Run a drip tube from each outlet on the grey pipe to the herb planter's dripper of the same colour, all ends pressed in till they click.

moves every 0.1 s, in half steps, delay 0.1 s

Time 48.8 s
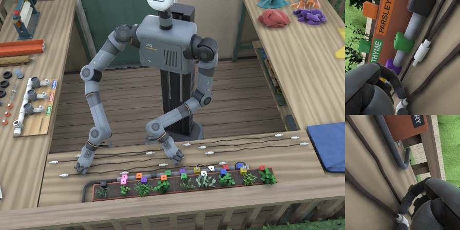C553 R370855432443582495488486402005t517531608i525561609m506544575r487540567e380793542 L500856446557582505471514595006t517469608i525438609m506456575r487460567e534824524

hold
hold
hold
hold
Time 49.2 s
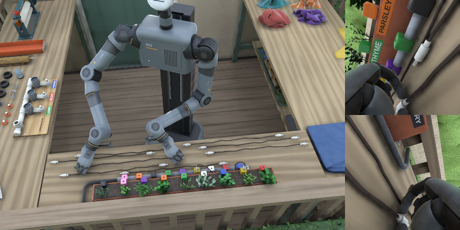C553 R370855432443582495488486402005t517531608i525562609m506544575r487540567e380793542 L500856446557582505471514595006t517469608i525438609m506456575r487460567e534824524

hold
hold
R498504499t501504500i500497500 L503504499t501497500i500504500
R497504498t501505500i500495500 Lt500495500i499505500
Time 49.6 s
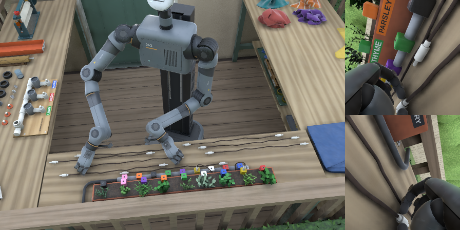C553 R370855432443582495488486402005t517531608i525562609m506544575r487540567e380793542 L500856446557582505471514595006t517469608i525438609m506456575r487460567e534824524

Rt500505500 L503504499i499505500
Rt500499500i500499500 Lt500501500i500501500
Rt501503498i500496498m500500499r500500499 Lt501497498i500504498m500500499r500500499
Rt501509495i499491495m500500497r500500497 Lt502492495i500508495m500500497r500500497
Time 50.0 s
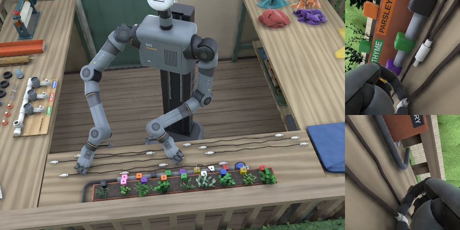C553 R369855431443582495488486402001t517534608i525559609m506544575r487540567e380792541 L500856445557582505471514595001t517467608i525442609m506456575r487460567e534824524

Rt502512494i499488493 Lt502488494i499511493
R499502502m500500497r500500497 Li499510494m500500497r500500497
R499500502m500500497r500500497 L500500500i499511494m500500497r500500497
R500498500t502509497i499490495m500500497r500500497 L500496500m500500497r500500497
